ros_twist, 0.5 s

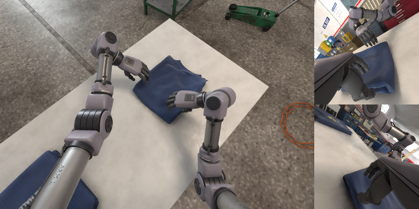R 437 -103 76, 7 19 -98, 23 95 20, 50, tips 15 15 124, 23 79 125, 5 79 125, -14 79 122, -35 80 110. L 600 74 78, -3 -20 -98, 30 93 -20, 50, tips 15 -15 124, 23 -79 125, 5 -79 125, -14 -80 122, -35 -80 110. Base. Camera 215 -2 716, 36 -1 -93, -4 -100 0

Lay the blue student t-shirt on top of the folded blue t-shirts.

right_twist: {linear: {x: 0.000, y: 0.000, z: 0.000}, angular: {x: 0.00, y: 0.00, z: 0.00}}
right_gripper: {position: 0.050}
right_thumb: {thumb_x: 0.000, thumb_y: 0.000, thumb_z: 0.000}
right_index: {index_x: 0.000, index_y: 0.000, index_z: 0.000}
right_middle: {middle_x: 0.000, middle_y: 0.000, middle_z: 0.000}
right_ring: {ring_x: 0.000, ring_y: 0.000, ring_z: 0.000}
right_little: {little_x: 0.000, little_y: 0.000, little_z: 0.000}
left_twist: {linear: {x: 0.000, y: 0.000, z: 0.000}, angular: {x: 0.00, y: 0.00, z: 0.00}}
left_gripper: {position: 0.050}
left_thumb: {thumb_x: 0.000, thumb_y: 0.000, thumb_z: 0.000}
left_index: {index_x: 0.000, index_y: 0.000, index_z: 0.000}
left_middle: {middle_x: 0.000, middle_y: 0.000, middle_z: 0.000}
left_ring: {ring_x: 0.000, ring_y: 0.000, ring_z: 0.000}
left_little: {little_x: 0.000, little_y: 0.000, little_z: 0.000}
cmd_vel: {linear: {x: -0.045, y: 0.050}, angular: {z: -0.008}}
